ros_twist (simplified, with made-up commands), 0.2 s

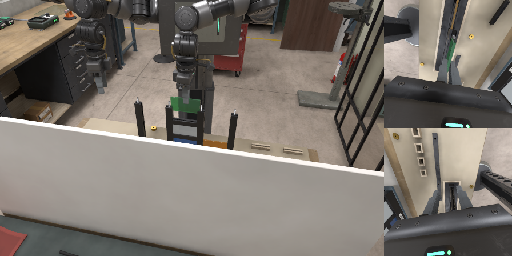R 409 -381 1185, 1 0 -100, -100 1 -1, 41. L 460 -67 1159, 1 0 -100, 97 -24 1, 5. Base. Camera 1350 -84 1722, -79 3 -62, 3 100 1

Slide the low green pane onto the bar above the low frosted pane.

right_twist: {linear: {x: 0.000, y: 0.000, z: 0.000}, angular: {x: 0.00, y: 0.00, z: 0.00}}
right_gripper: {position: 0.041}
left_twist: {linear: {x: -0.002, y: 0.000, z: -0.083}, angular: {x: 0.00, y: 0.00, z: 0.00}}
left_gripper: {position: 0.000}
cmd_vel: {linear: {x: 0.000, y: 0.000}, angular: {z: 0.00}}
